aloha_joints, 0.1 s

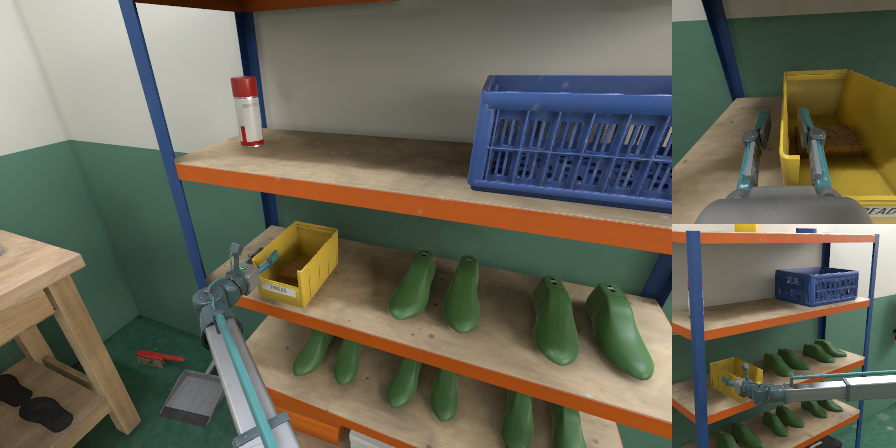R joints 37 88 236 236 -91 -53 -87, 799 -785 946, 1 -100 0, -100 -1 0, 35. Torso joints 495. Base. Camera 288 -128 1467, 36 -81 -47, -92 -39 -3
[0.641, 1.530, 0.236, 0.236, -1.597, -0.923, -1.523, 0.36, 0.495, 0.000, 0.000, 0.000]

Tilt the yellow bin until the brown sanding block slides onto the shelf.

[0.642, 1.530, 0.237, 0.237, -1.597, -0.922, -1.523, 0.00, 0.495, 0.000, 0.000, 0.000]
